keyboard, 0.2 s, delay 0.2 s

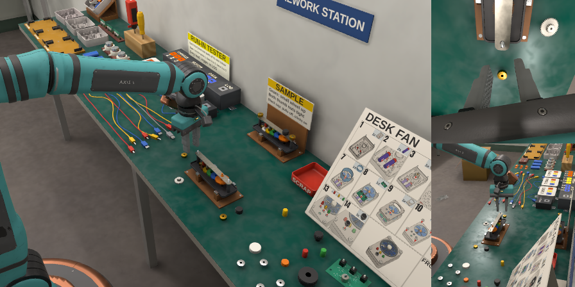R -75 761 1012, 0 100 0, -65 0 -76, 30. Camera 1639, 0 60 80, 100 0 0

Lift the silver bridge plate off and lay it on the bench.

> d20 f3 s27 e4
